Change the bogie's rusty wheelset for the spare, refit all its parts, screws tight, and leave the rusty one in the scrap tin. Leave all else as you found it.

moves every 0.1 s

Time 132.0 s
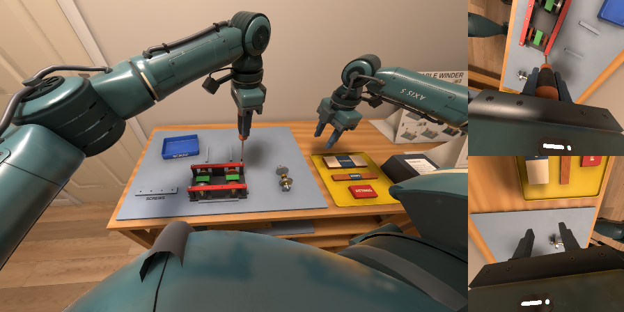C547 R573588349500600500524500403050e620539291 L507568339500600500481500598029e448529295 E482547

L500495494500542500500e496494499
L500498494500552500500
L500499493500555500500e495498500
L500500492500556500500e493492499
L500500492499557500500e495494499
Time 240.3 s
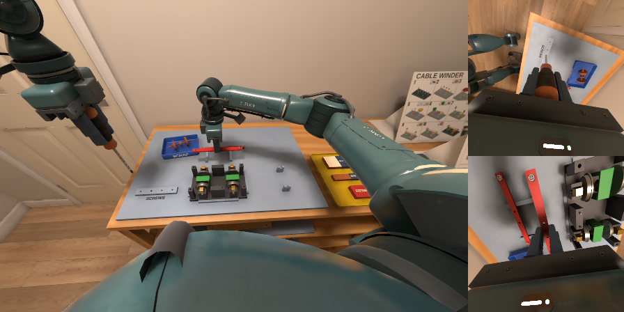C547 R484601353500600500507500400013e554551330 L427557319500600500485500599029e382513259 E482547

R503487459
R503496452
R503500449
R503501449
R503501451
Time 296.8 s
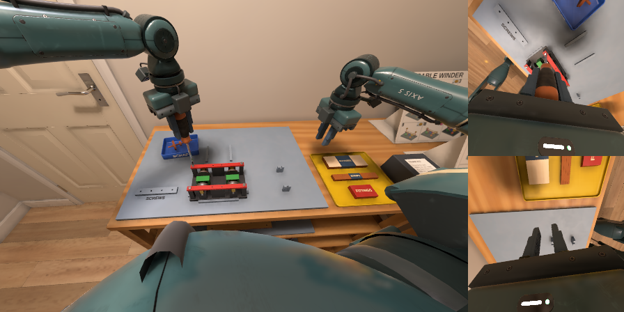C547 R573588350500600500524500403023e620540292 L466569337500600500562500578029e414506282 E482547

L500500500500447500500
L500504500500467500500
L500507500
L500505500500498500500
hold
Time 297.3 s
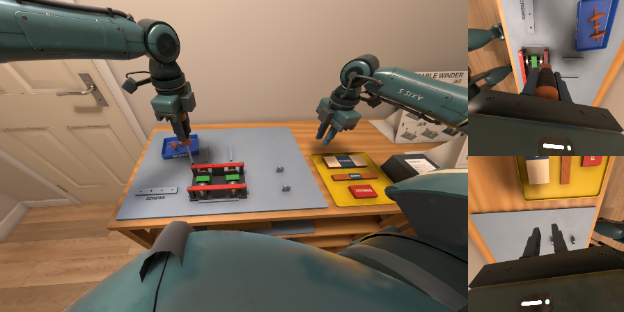C547 R573588350500600500524500403023e620540292 L465571337500600500515500599029e416503282 E482547

hold
L500502500500525499500
L500502500500549499500e495510503
L500502500500557499500
L500502500500558499500
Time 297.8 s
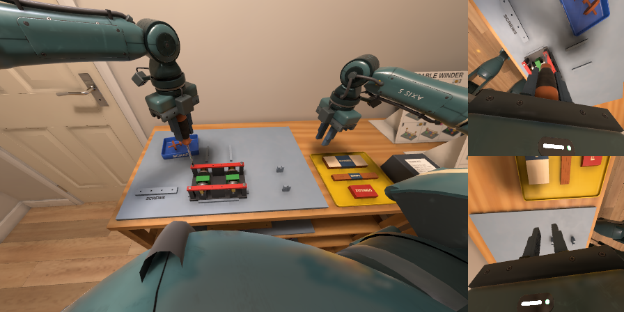C547 R573588350500600500524500403023e620540292 L465571337500600500566500576029e414507283 E482547

L500502500500558499500e495511503
L500502501500558499500
L500502501500558499500e495510502
L499502501500558499500
L499502500500558499500e495510501
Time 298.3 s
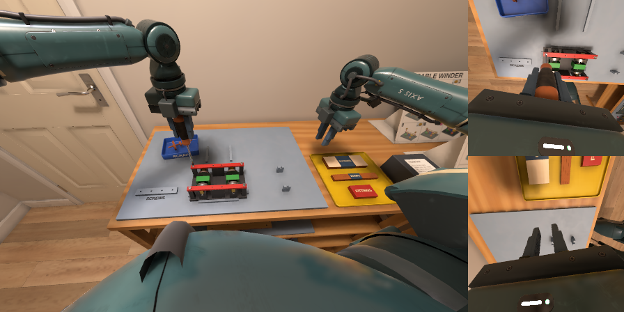C547 R573588350500600500524500403023e620540292 L465571337499600500598501478029e412512284 E482547

L500503500500558499500
L500503501500559499500e497510502
L500503501500559499500
L500503501500558499500e497508501
L500503501500558499500
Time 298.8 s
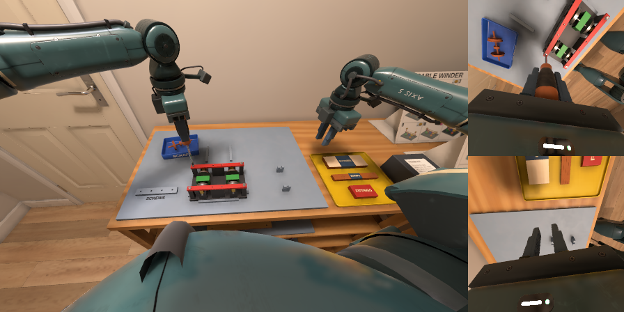C547 R573588350500600500524500403023e620540292 L465571337499600500527500404029e411516285 E482547

L500503501500558499500
L500503501500558499500e497509501
L500503501500558499500
L500503501500558499500e498507501
L500503501499558499500
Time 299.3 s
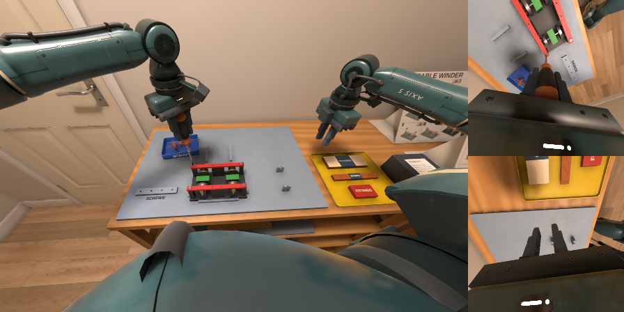C547 R573588350500600500524500403023e620540292 L465571337499600500428500430029e410520286 E482547

L500503501500558499500e499505501
L500503500500559499500
L500503500500555499500
L500499500500534499500
L500496500500509500500
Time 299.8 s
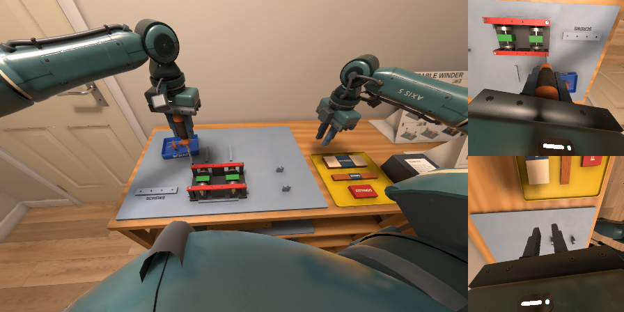C547 R573588350500600500524500403023e620540292 L465571337500600500401500516029e410523286 E482547

L500495500500479500500e501493499
L500497500500455500500e501492499
L499499500500445500500
L499500500500444500500e501493499
L500500500500444500500
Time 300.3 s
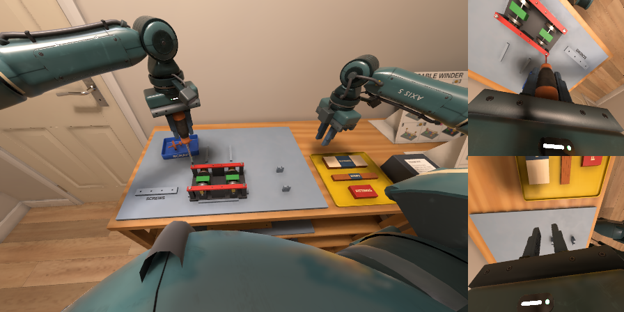C547 R573588350500600500524500403023e620540292 L465570337500600500417500444029e410520285 E482547

L500499499500443501500
L500499499500443501500e501494499
L500500499500444500500
L500500500500444500500e501493498
L500500500500443500500
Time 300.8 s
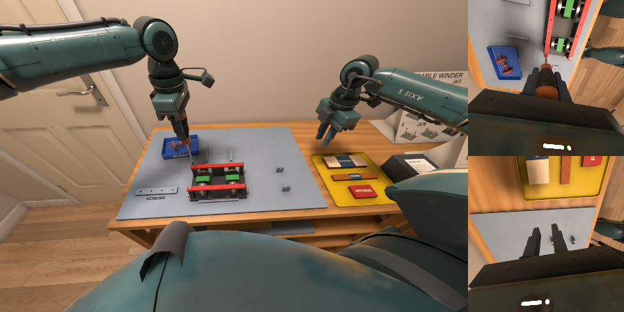C547 R573588350500600500524500403023e620540292 L465570337500600500509500400029e410516285 E482547

L501500500500443500500e502491498
L500500500500443500500
L500499500500443500500
L501500500500444500500e503491498
L501500499500444500500
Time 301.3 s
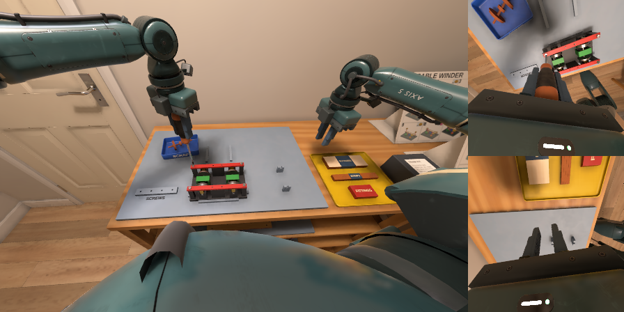C547 R573588350500600500524500403023e620540292 L465570337500600500592500460029e412512284 E482547

L501500500500443500500
L500500500499443500500e504490498
L500500500500443500500
L501499500500443501500
L500500500500444500500e506489497
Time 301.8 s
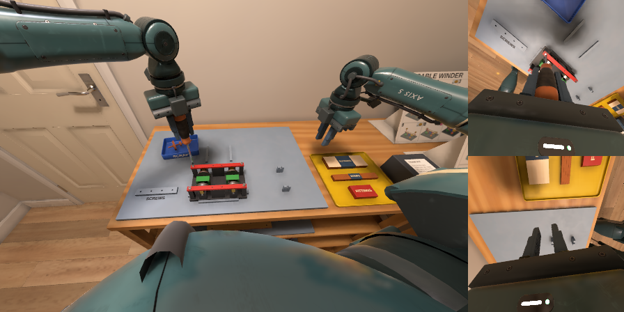C547 R573588350500600500524500403023e620540292 L465570337500600500579500562029e413507283 E482547

L500500501500444500500
L500500500500447500500
L500503500500467500500
L500506500500488500500
L500505500
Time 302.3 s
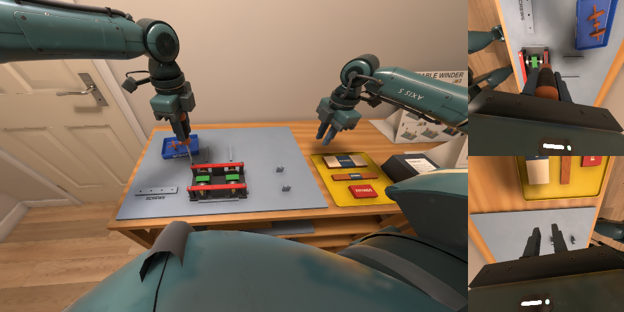C547 R573588350500600500524500403023e620540292 L465571337500600500518500598029e415504282 E482547

hold
hold
L500503500500525500500e498503501
L500503500500548500500
L500504500500557499500e494511503
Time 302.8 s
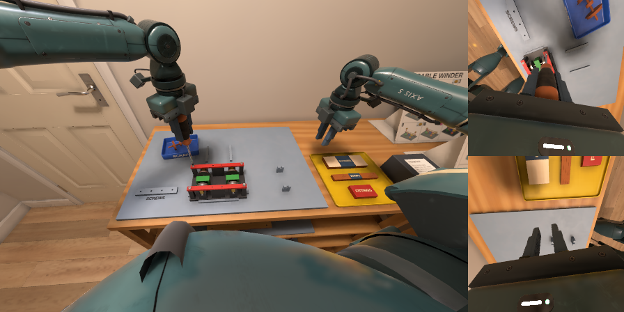C547 R573588350500600500524500403023e620540292 L465571337499600500559500581029e415505282 E482547

L500504500500558499500e493512502
L500504500500558499500e494513503
L500504501500558499500e495512503
L499504501500558499500e495511502
L499504501500558499500e495511502
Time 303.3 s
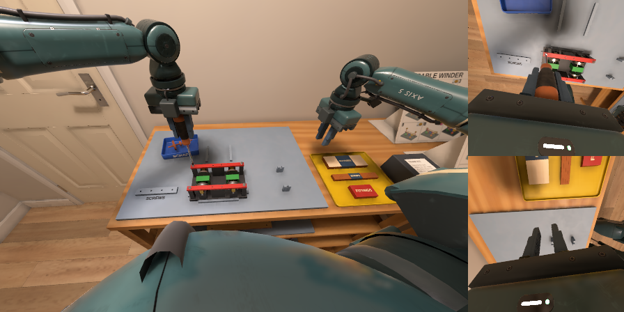C547 R573588350500600500524500403023e620540292 L465571337499600500599501487029e412510284 E482547

L500504501500558499500e495512502
L500504501500558499500e495512502
L500504501500558499500e496510502
L500504501500558499500e496510501
L500504501500558499500e496510501
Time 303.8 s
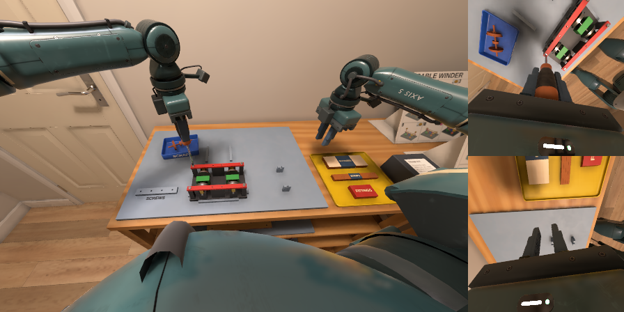C547 R573588350500600500524500403023e620540292 L465571337499600500536500407029e411515285 E482547

L500504501500558499500e496510501
L500504501500558499500e497509501
L500504501500558499500e497509501
L500504501500558499500e497509501
L500504501500558499500e497509501
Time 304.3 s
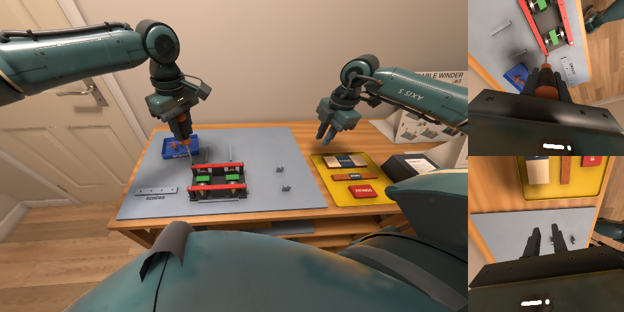C547 R573588350500600500524500403023e620540292 L465571337499600500435500424029e410519285 E482547

L500504501500558499500e498508501
L500504501499558499500e498509501
L500504501500558499500e499508502
L500503500500554499500e499505501
L500500500500534499500
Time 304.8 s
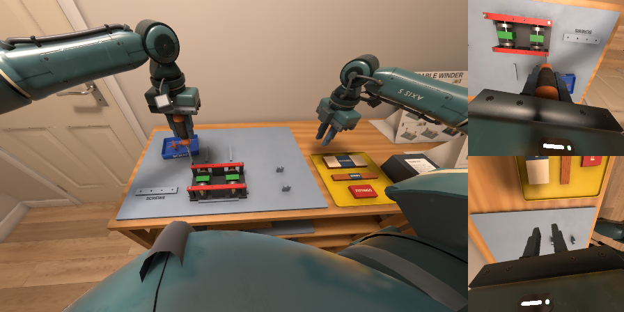C547 R573588350500600500524500403023e620540292 L465571337500600500401500513029e410522286 E482547

L500496500500509500500
L500495500500479500500
L500497500500455500500
L499500500500445500500e500494499
L499500500500444500500
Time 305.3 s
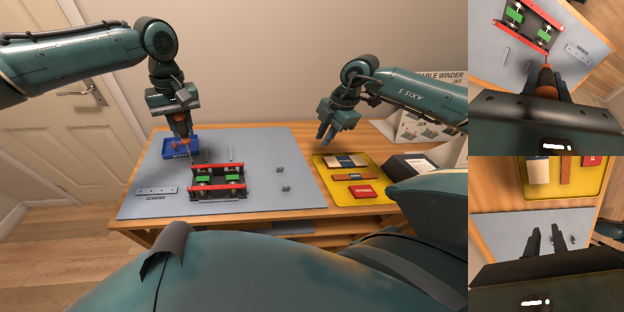C547 R573588350500600500524500403023e620540292 L465570337500600500412500453029e410520286 E482547

L500499499500444500500
L500500499500443501500e501493498
L500500500500443501500
L500500500500444500500e501492498
L500500500500444500500
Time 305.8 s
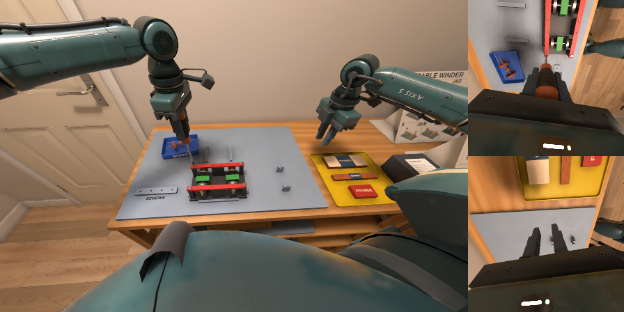C547 R573588350500600500524500403023e620540292 L465570337500600500498500400029e410517285 E482547

L500500499500443500500
L501500499500443500500e502493499
L500500500500443500500
L500499500500443500500e503490498
L500500500499444500500
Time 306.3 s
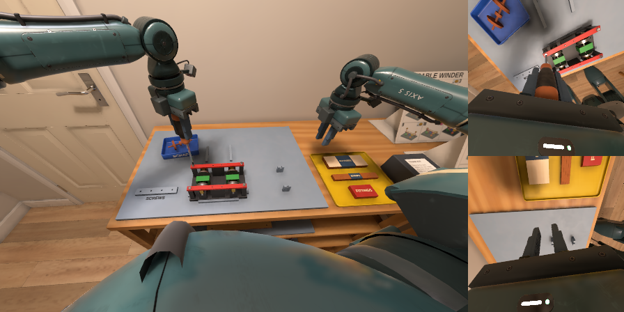C547 R573588350500600500524500403023e620540292 L465570337500600500587500451029e411513284 E482547

L501499500500444500500e504490498
L501500500500443501500
L501500500500443501500e504490498
L501500500500443500500
L500500500500444500500e504489497
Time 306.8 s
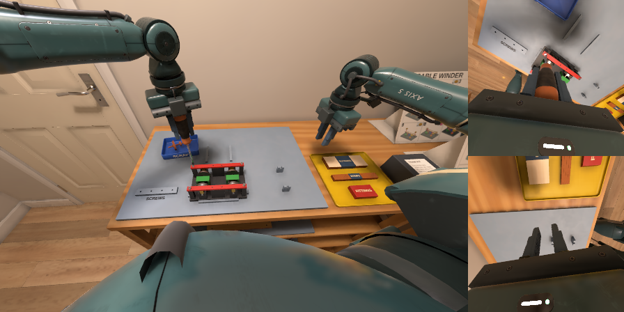C547 R573588350500600500524500403023e620540292 L465570337500600500585500553029e413508283 E482547

L500500500500444500500
L500499501500443500500e506488496
L500500501500447500500
L500503500500467500500
L500506500500488500500
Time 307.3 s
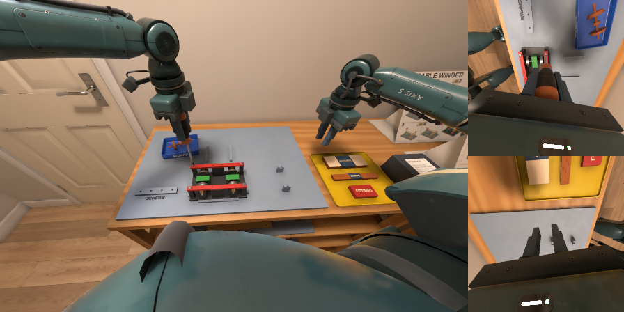C547 R573588350500600500524500403023e620540292 L465571337500600500519500598029e416503281 E482547

L500506500
hold
hold
L500504500500525499500
L500504500500548499500e494510503
L500504500500556499500e494510503
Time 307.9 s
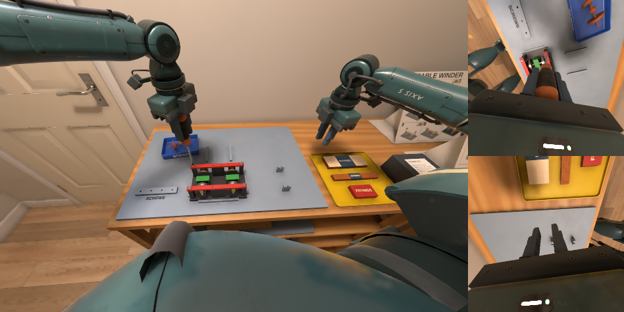C547 R573588350500600500524500403023e620540292 L465571337500600500550500587029e415505282 E482547

L500504500500558499500e494512503
L500504500500558499500e494513503
L500504500500558499500e495512503
L500504500500558499500e494512502
L500504501500558499500e494512502
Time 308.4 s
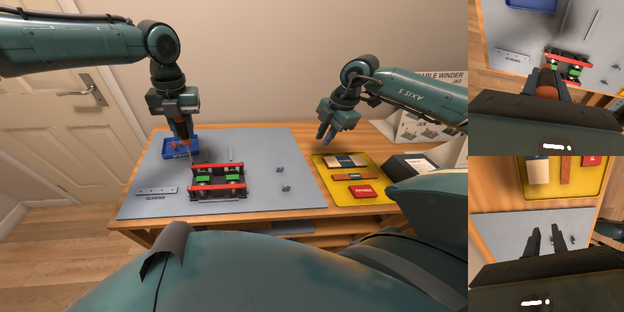C547 R573588350500600500524500403023e620540292 L465571337499600500600501498029e413510284 E482547

L499504501500558499500e495511502
L499504501500558499500e495511502
L500504501500558499500e495511501
L500504501500557499500e497510502
L500504501500557499500e497510502
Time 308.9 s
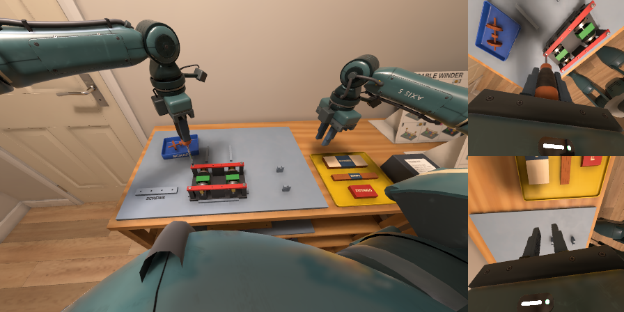C547 R573588350500600500524500403023e620540292 L465571337499600500547500412029e411515285 E482547

L500504501500558499500e497510502
L500504501500558499500e496511501
L500504501500558499500e497509501
L500504501500558499500e498507501
L500504501500558499500e498507501
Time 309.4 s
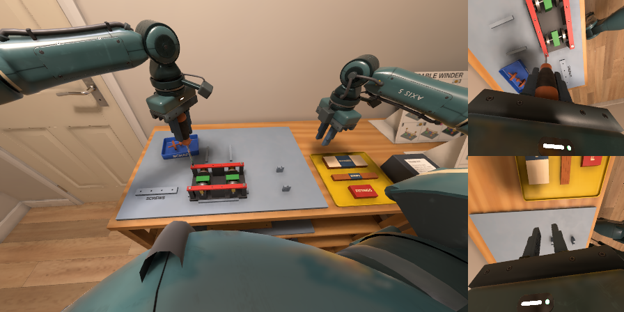C547 R573588350500600500524500403023e620540292 L465571337499600500445500417029e410518285 E482547

L500504501500558499500
L500504501500558499500
L500504501500557499500e498508501
L500503500500554499500e499505501
L500499500500534499500
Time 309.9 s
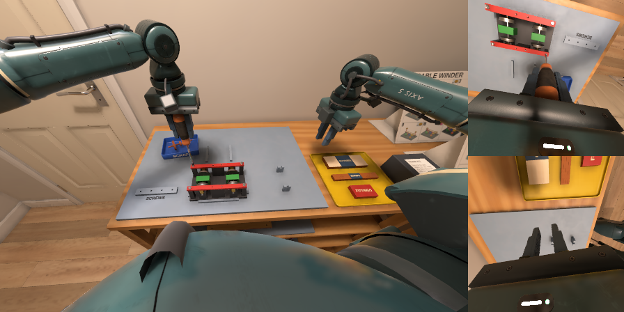C547 R573588350500600500524500403023e620540292 L465571337500600500400500506029e410521286 E482547

L500496500500509500500
L500495500500479500500
L500497500500456500500
L499499500500446500500e501492499
L499500500500443500500
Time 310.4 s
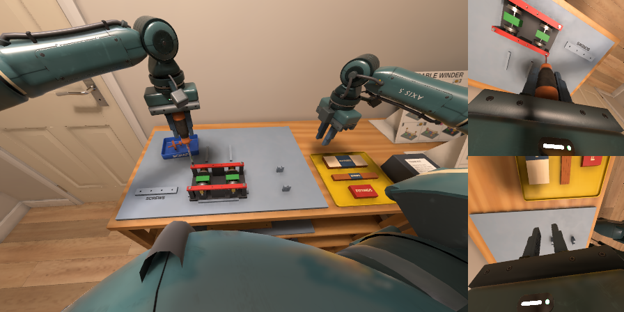C547 R573588350500600500524500403023e620540292 L465570337500600500407500462029e410520285 E482547

L500500499500443500500
L500500500500443501500e502493499
L500500500500443501500
L500500499500443500500
L500500499500444500500e501492498
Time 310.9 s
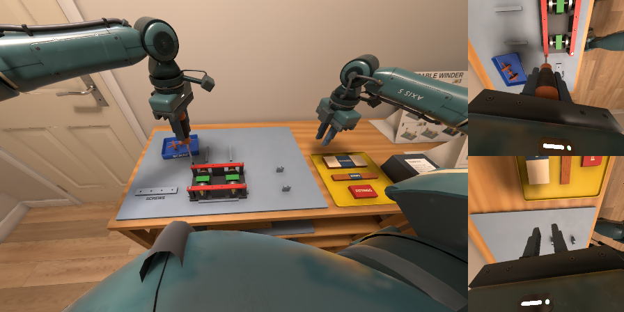C547 R573588350500600500524500403023e620540292 L465570337500600500489500401029e410517285 E482547

L500499500500444500500
L501499500500443500500
L500500500500443500500e502491498
L500500500500444500500
L501500499500444500500
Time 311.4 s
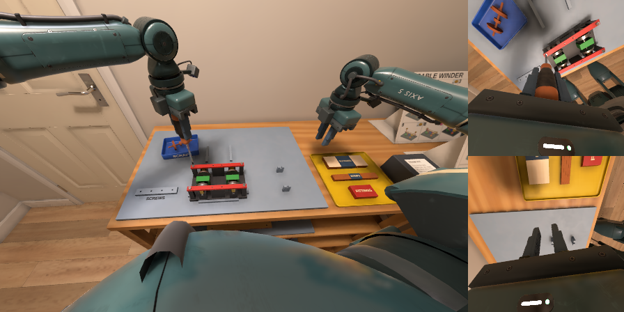C547 R573588350500600500524500403023e620540292 L465570337500600500582500442029e411512284 E482547

L501500500500443500500e504490498
L501500500500443500500
L501500500500443500500
L500500500499443500500e505490498
L500499501500443500500
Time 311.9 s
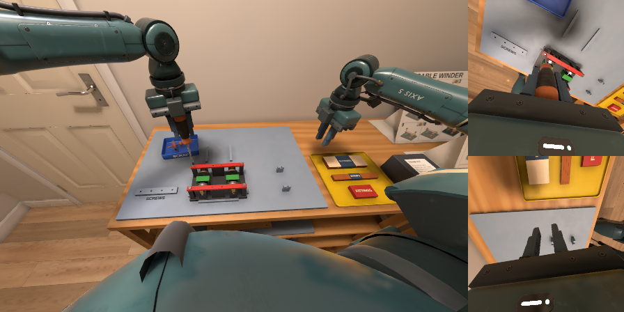C547 R573588350500600500524500403023e620540292 L465570337500600500589500545029e413507283 E482547

L500499500500444501500e506488497
L500500500500444500500
L500501501500447500500e506490497
L500504500500467500500
L500506500
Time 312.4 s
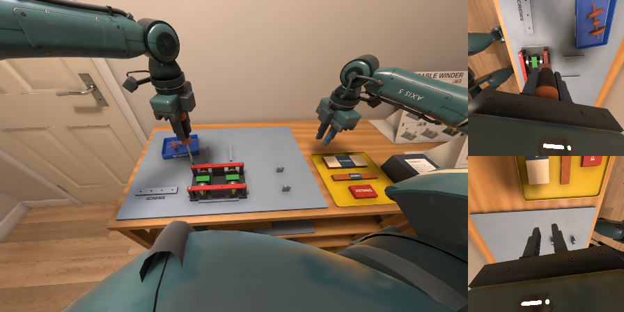C547 R573588350500600500524500403023e620540292 L465571337500600500519500598029e416502281 E482547

L501505500500498500500
hold
hold
hold
L500503500500525499500
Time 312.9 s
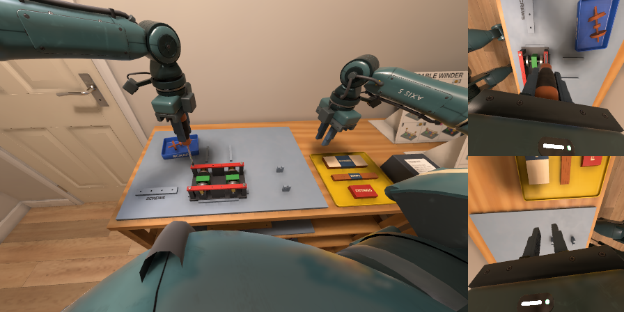C547 R573588350500600500524500403023e620540292 L465571337500600500516500599029e417502282 E482547

L500503500500549499500e493511502
L500503500500557499500
L500503500500557499500e493512503
L499503500500558499500
L499503500500558499500e494511502
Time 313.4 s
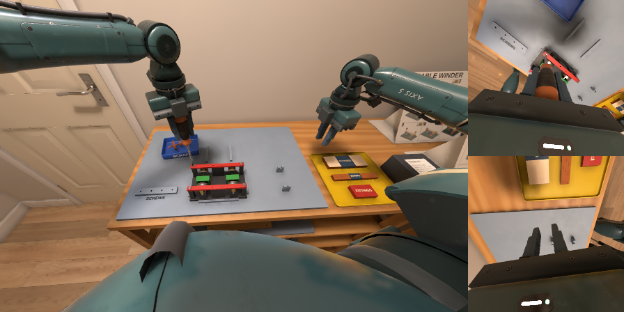C547 R573588350500600500524500403023e620540292 L465571337499600500591501541029e413508283 E482547

L500503501500558499500
L500503501500558499500e495511502
L499503501500558499500
L499503501501558499500e495510502
L500503501500558499500
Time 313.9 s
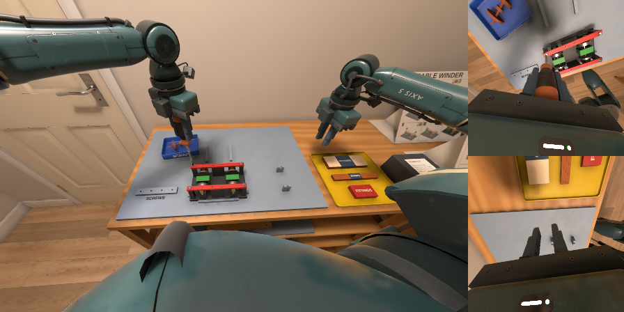C547 R573588350500600500524500403023e620540292 L465571337499600500579500439029e411513284 E482547

L500503501500558499500e497509502
L500503501500558499500
L500503500500558499500e497509501
L500503501500558499500
L500503501500558499500e497508501
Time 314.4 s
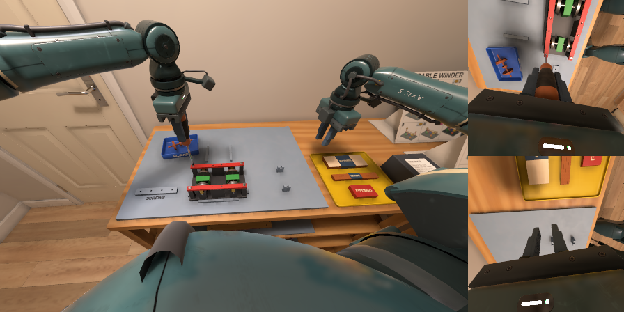C547 R573588350500600500524500403023e620540292 L465571337499600500485500401029e411517285 E482547

L500503501500558499500
L500503501500558499500
L500503501500558499500e498508501
L500503501500558499500
L500503500500558499500e499506501
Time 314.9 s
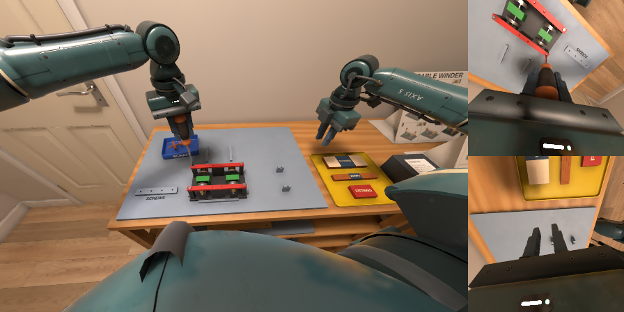C547 R573588350500600500524500403023e620540292 L465571337499600500406499466029e410521286 E482547

L500502500500554499500
L500499500500534499500
L500495500500509500500
L500495500500479500500e501493499
L500497500500456500500e501492499
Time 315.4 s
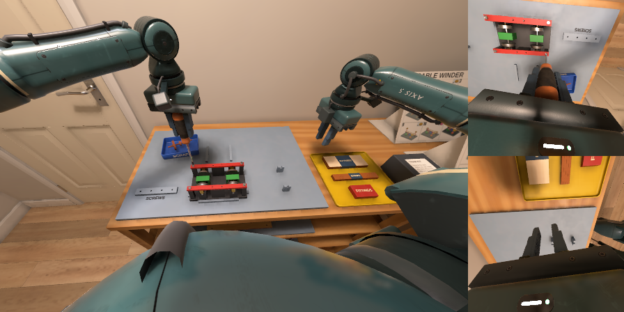C547 R573588350500600500524500403023e620540292 L465570337500600500400500502029e410521286 E482547

L499499500500446500500
L499500500500443500500
L500500499500443501500e501493498
L500500499500443501500
L500500500500443500500e501492498
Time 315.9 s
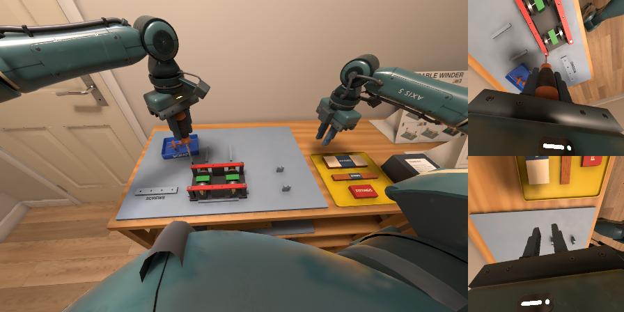C547 R573588350500600500524500403023e620540292 L465570337500600500449500414029e410518285 E482547

L500500500500444500500
L500499500500444500500
L501500499500443500500e501492498
L500500499500443500500
L500500500500443500500e502491498
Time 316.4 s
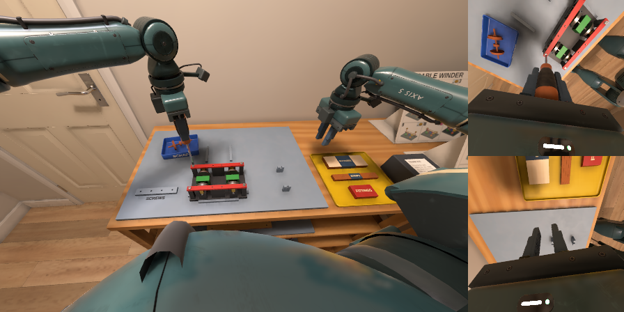C547 R573588350500600500524500403023e620540292 L465570337500600500551500414029e411514284 E482547

L500500500500443500500
L501499500500444500500e503491498
L501500500499444500500
L500500500499443500500e505490498
L500500500500443501500
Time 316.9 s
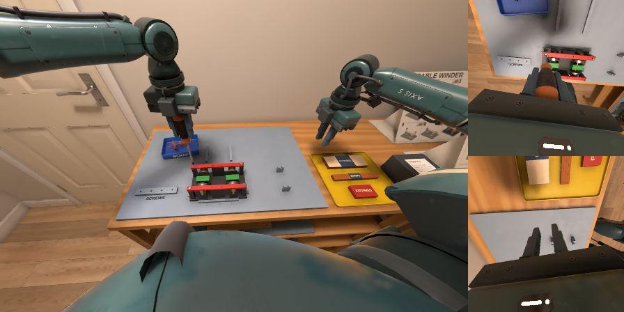C547 R573588350500600500524500403023e620540292 L465570337501600500600499503029e413509283 E482547

L501499500500443501500
L501500500500444500500e505489497
L500500501500444500500
L500500500500443500500
L500500500500447501500e506489497
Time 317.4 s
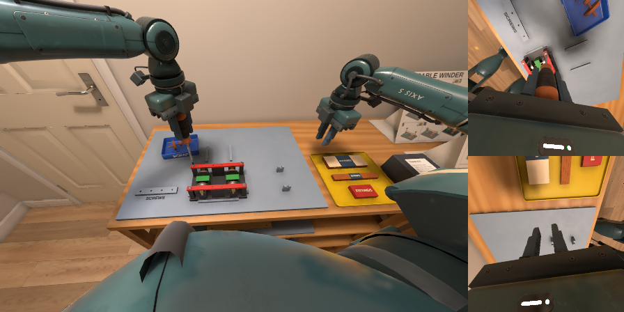C547 R573588350500600500524500403023e620540292 L465570337500600500545500589029e415504282 E482547

L500503500500467501500
L500506500
hold
L500503501500500499500
hold
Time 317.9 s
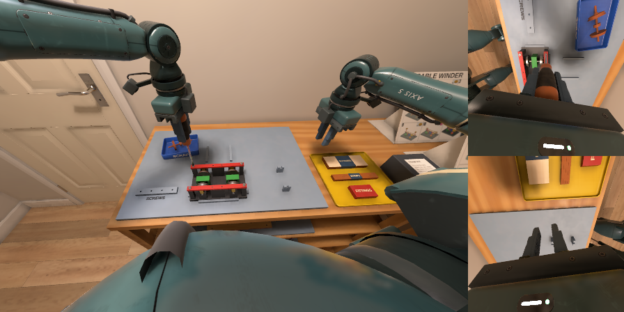C547 R573588350500600500524500403023e620540292 L465571337500600500517500599029e416502282 E482547

hold
L500503500501524500500
L500503500501548500500e494509502
L500503500500557499500
L500503500500557499500e493512503
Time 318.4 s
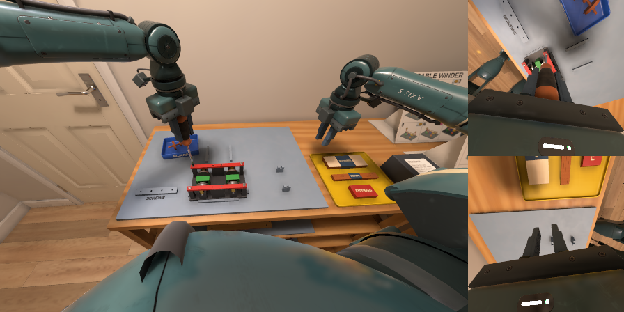C547 R573588350500600500524500403023e620540292 L465571337500600500566500575029e415505282 E482547

L500503500500558499500
L500503500500558499500e494511502
L499503501500558499500
L499503501500558499500e495511502
L499503501500557499500
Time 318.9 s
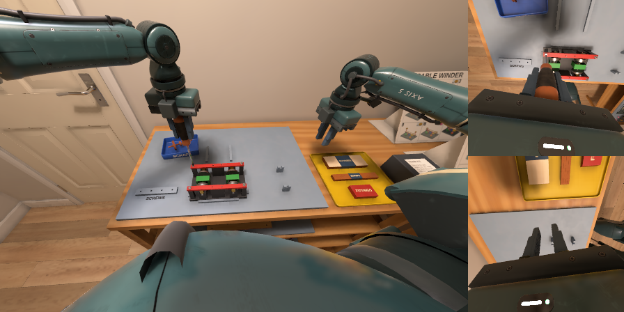C547 R573588350500600500524500403023e620540292 L465571337500600500598500478029e412511284 E482547

L500503501500558499500e496510502
L500503501500558499500
L500503501500558499500
L500503501500558499500e497510502
L500503501500557499500
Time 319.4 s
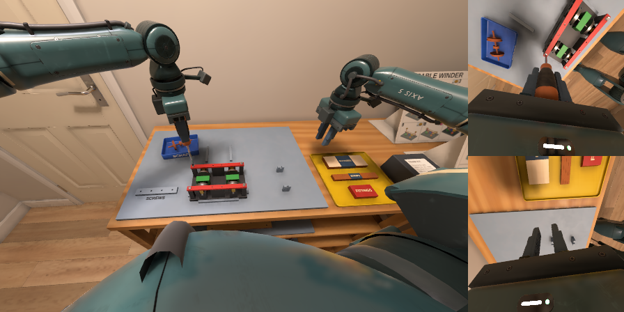C547 R573588350500600500524500403023e620540292 L465571337499600500528500404029e411516285 E482547

L500504501500558499500e497508501
L500504501500558499500e497506500
L500504501500558499500e498507501
L500504501500558499500e498510502
L500504501500557499500e498510502
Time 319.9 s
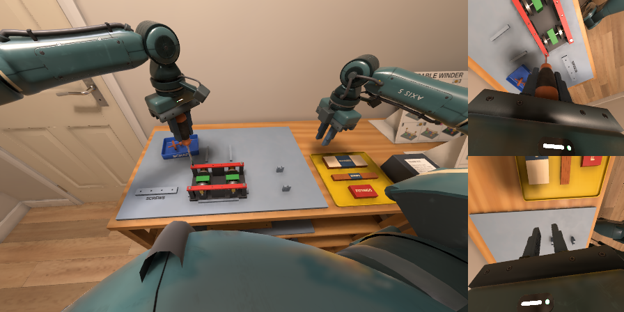C547 R573588350500600500524500403023e620540292 L465571337499600500429500430029e410519285 E482547

L500504500500557499500e497509501
L500504500500558499500e498507501
L500503501499554499500e499507501
L500499501499534500500
L500496500500509500500
